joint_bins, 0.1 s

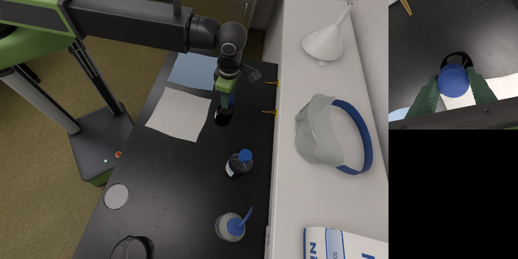R joints -45 270 5 -83 -169, 615 597 152, 2 15 -99, 56 -82 -12, 46. Torso joints 805. Camera 907 277 696, -40 25 -88, 51 86 1

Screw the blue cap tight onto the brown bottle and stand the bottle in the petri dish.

128 130 128 126 128 71 128
